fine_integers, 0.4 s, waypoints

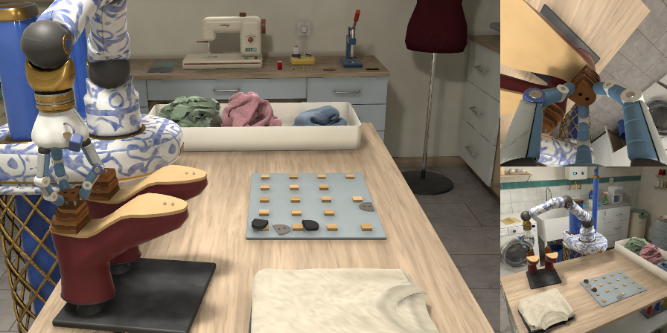R 122 -554 246, 0 1 -100, -100 -7 -1, 33, tips 0 -24 146, 21 12 146, -22 12 146. Base. Camera 463 -1462 637, -3 93 -36, 100 3 -2
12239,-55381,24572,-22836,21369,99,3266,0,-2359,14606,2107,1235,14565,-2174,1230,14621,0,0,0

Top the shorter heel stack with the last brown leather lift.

12327,-55409,23479,-22853,21387,39,1825,0,-2008,14506,1707,1035,14465,-1725,980,14471,-20,2,0
